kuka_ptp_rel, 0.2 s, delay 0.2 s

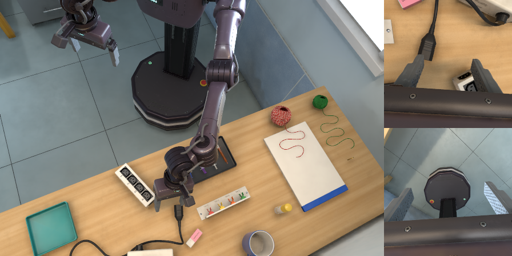R joints 150 -7 -139 64 -85 75 134, 510 -49 330, 0 0 -100, 0 -100 0, 110. L joints 75 15 -15 29 -54 -69 -91, 783 292 82, 42 6 -90, 58 -78 22, 72. Torso joints 595. Camera 896 320 995, -39 -6 -92, -35 93 9

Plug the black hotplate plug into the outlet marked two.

L: PTP_REL {A1 -0.50, A2 1.34, A3 -4.21, A4 1.63, A5 0.66, A6 0.81, A7 -3.10}
